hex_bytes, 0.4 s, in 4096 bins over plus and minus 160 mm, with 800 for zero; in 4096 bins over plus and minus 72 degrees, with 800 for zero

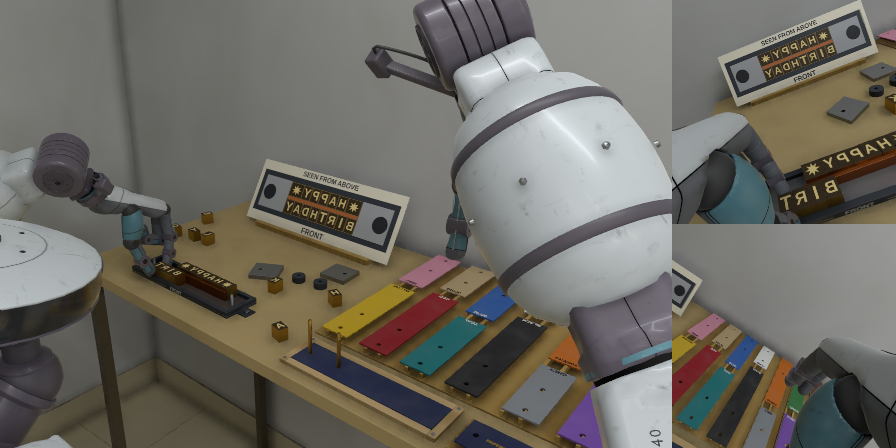R 176 275 670, 0 100 0, 64 0 77, 119, tips 21 -14 152, 30 130 154, 6 130 155. L -333 529 1090, 18 98 -9, -56 3 -83, 8, tips 21 -39 153, 23 -78 155, 9 -56 79. Base. Camera 562, 0 38 92, 100 -1 0

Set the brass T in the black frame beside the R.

80080080080080080000080080080080080080080080080088580B82F800800800FFF800800800800800800800800800800800800
